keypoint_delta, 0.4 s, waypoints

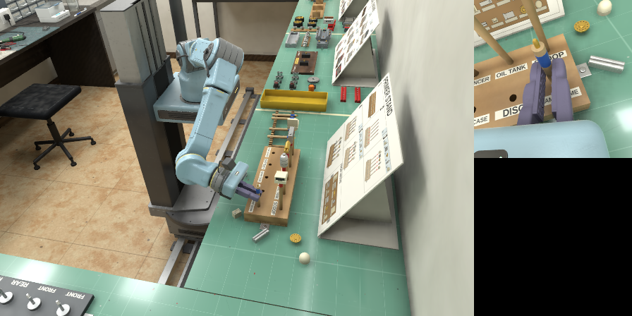R 1 670 698, 88 26 -39, -41 0 -91, 8. Base. Camera 743, -4 61 79, 100 7 0

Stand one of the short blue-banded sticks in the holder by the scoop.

R500509500497500493504500507 B500500500
